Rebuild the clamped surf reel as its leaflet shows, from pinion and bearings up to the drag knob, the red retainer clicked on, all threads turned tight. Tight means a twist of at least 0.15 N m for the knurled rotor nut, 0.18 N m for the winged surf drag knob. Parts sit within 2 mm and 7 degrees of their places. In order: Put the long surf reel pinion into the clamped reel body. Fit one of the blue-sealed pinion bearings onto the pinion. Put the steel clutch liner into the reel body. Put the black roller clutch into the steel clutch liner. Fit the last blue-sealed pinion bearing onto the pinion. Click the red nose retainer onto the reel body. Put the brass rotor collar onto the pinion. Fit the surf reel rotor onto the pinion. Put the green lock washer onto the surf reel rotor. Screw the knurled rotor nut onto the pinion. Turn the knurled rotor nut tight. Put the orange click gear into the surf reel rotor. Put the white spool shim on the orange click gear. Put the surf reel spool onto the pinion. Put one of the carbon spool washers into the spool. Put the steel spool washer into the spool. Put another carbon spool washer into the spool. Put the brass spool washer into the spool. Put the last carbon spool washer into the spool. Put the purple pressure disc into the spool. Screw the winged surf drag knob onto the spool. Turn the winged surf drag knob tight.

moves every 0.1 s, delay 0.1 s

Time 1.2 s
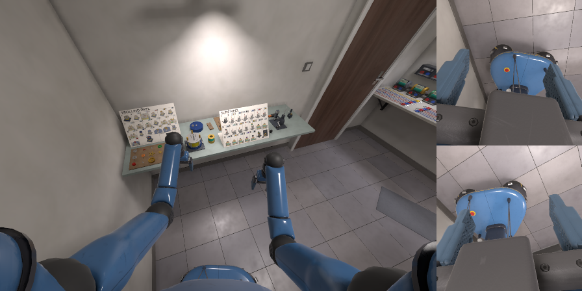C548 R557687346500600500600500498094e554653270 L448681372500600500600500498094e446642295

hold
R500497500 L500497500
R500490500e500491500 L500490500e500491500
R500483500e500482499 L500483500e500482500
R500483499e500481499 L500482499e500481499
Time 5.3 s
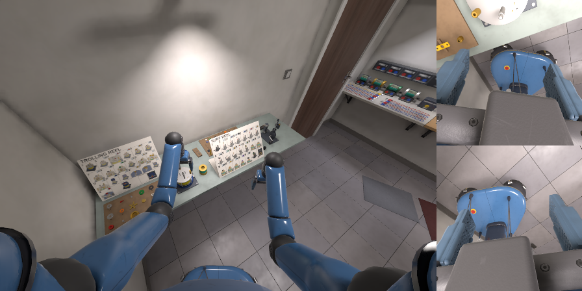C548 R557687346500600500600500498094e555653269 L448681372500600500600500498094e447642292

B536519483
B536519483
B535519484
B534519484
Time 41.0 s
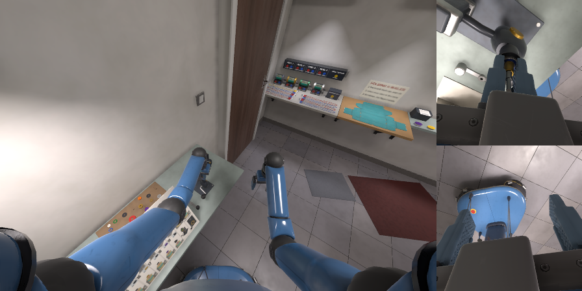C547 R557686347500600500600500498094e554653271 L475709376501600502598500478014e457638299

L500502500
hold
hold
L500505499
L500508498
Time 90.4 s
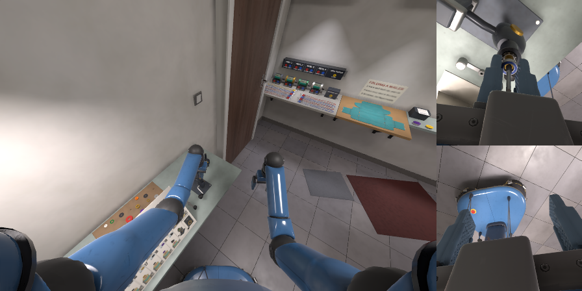C548 R557687346500600500600500498094e554653270 L470706376500600500598500481019e455639297

L500500500500500500510
L500500499500500500508
hold
hold
L500500500
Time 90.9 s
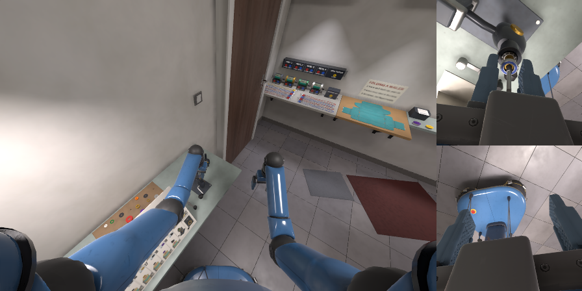C548 R557687346500600500600500498094e554653270 L470706375500600500598500481027e455639297

hold
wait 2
L500497500
L500495500
L500494500
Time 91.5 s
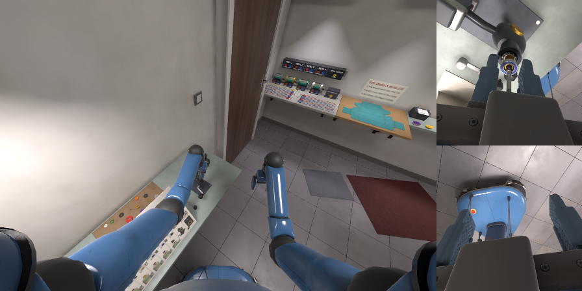C548 R557687346500600500600500498094e554653270 L470705375500600500598500481027e455639297

L500495500
L500497500
hold
hold
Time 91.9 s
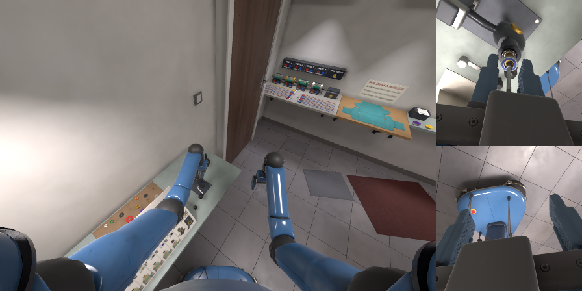C548 R557687346500600500600500498094e554653270 L470703375500600500598500481027e455639297

L500500499500500500486
hold
L500499500
hold
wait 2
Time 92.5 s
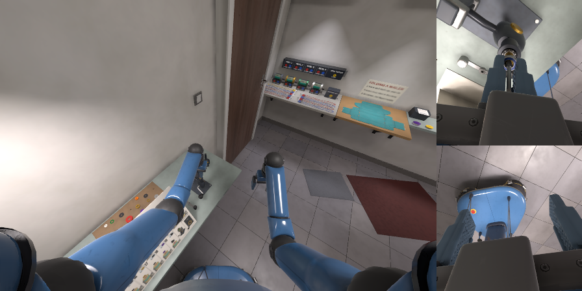C548 R557687346500600500600500498094e554653270 L470703375500600500598500481013e455639297

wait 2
L500503499
L500507499
L500508499
L499509498
L499513498
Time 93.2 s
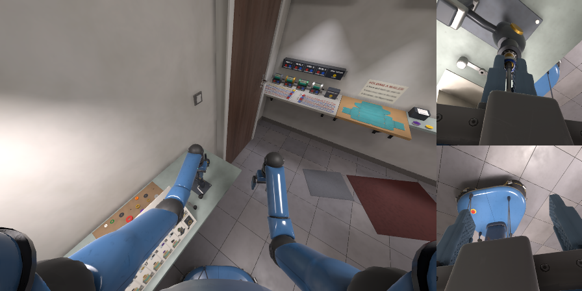C548 R557687346500600500600500498094e554653271 L470705376500600500598500481013e455639298

L499516498
L499516498
L499515498
L500515497
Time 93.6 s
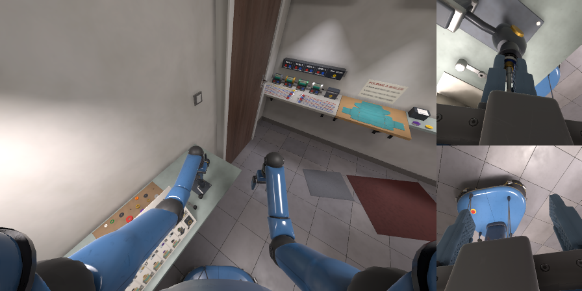C548 R557687346500600500600500498094e554653271 L470708376500600501598500481013e455639297

L500514498
L499516497
L499519496
L499521496
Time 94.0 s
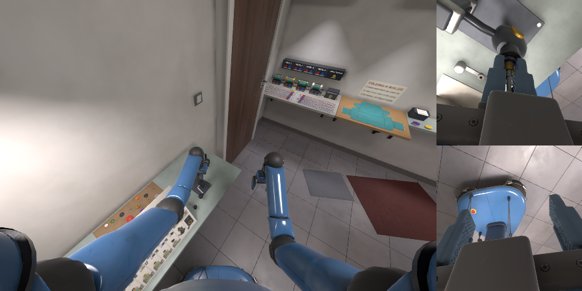C547 R557686347500600500600500498094e554653272 L470709377500600502598500481013e455639300

L499523496
L499525495
L499525495
L499526495
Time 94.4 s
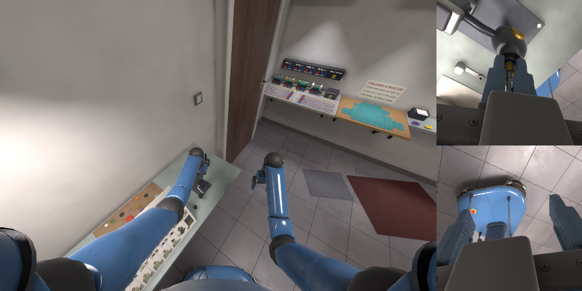C547 R557686347500600500600500498094e554653272 L470710377500600502598500481013e455639300

L499525495
L499524495
hold
hold
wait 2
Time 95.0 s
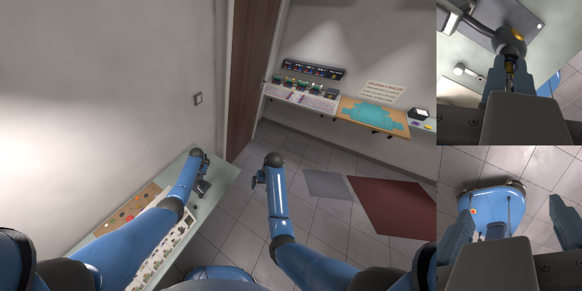C547 R557686347500600500600500498094e554653272 L470711377500600502598500481013e455638300

L499512497498500500534
L499501500
L500494501
L500486500
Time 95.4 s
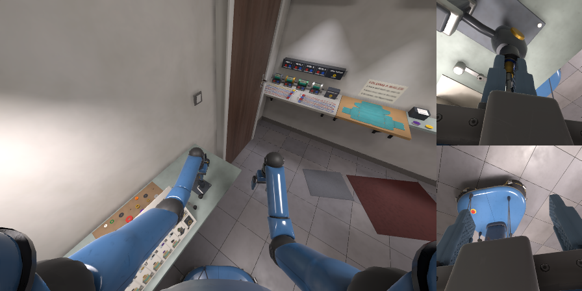C548 R557687346500600500600500498094e554653270 L470710375500600501598500481016e455639297

L500473498
L500462497
L500458499
L499461500
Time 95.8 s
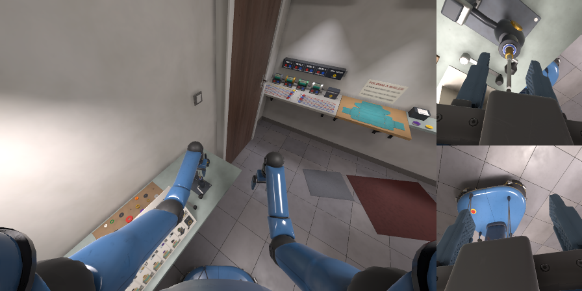C548 R557686346500600500600500498094e554653271 L470697376500600501598500481047e455640297

L493471500499499500500
L483482498
L468493493499497500500
L455501489500494500500
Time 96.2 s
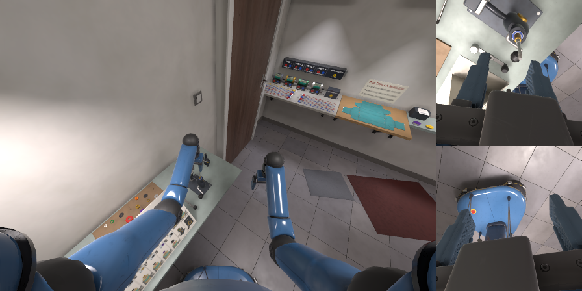C548 R557687346500600500600500498094e554653270 L465685374500600500598500482047e454640296

L446508487500490500500
L441513487500486500500
L439519487500484500500
L440521487500484500500
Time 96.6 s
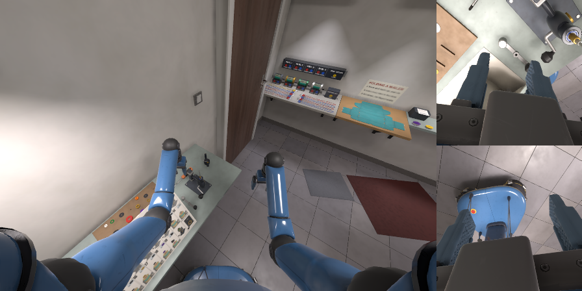C548 R557686346500600500600500498094e554653271 L440690369501600500600499500047e444644291

L441522487500484501500
L442522486500484501500
L443521483500484500500
L443521479500484500500
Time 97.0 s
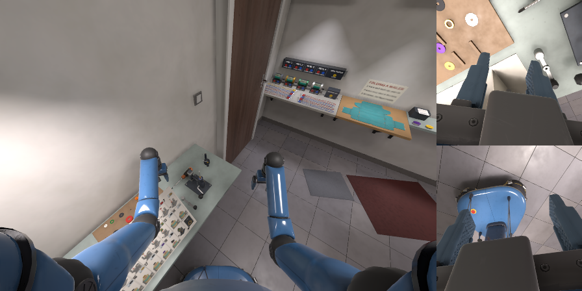C548 R557687346500600500600500498094e554653270 L414700363501600500597499525047e435646286

L444522475500484501500
L445521473500484501500
L447521470500484501500
L449521468500484501500
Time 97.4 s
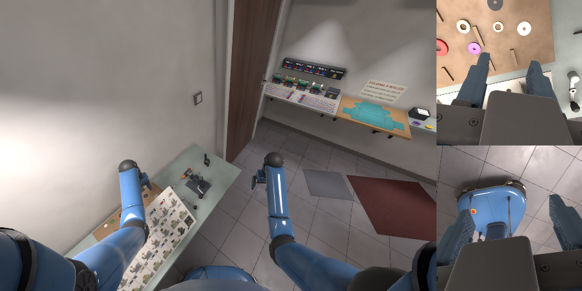C548 R557687346500600500600500498094e554653270 L389709352501600500588499548047e426647281

L451521465500484500500
L452520463500485500500
L453521463500486501500
L456522465500488501500
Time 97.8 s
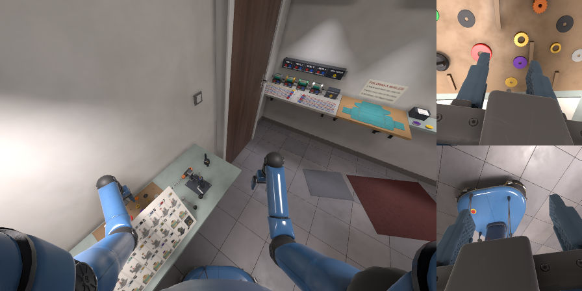C548 R557687346500600500600500498094e554653270 L367719336501600500574499568047e418647276

L465523471500492501500
L474522479500496501500
L485518488
L493513495
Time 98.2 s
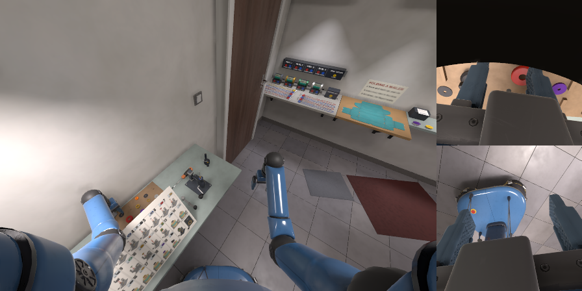C548 R557687346500600500600500498094e554653270 L353729324500600501566499575047e410645274

L498507499
L500501500
hold
hold
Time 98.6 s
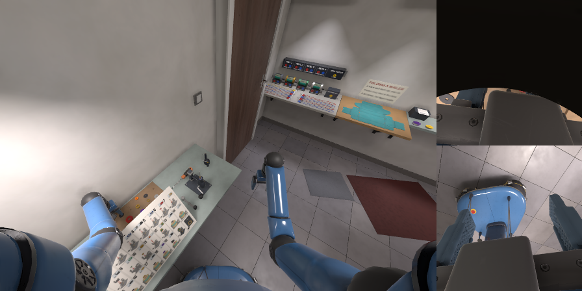C548 R557687346500600500600500498094e554653270 L352732323500600500566500575047e408644274

B500499500
B500491500
B500478500
B501467501
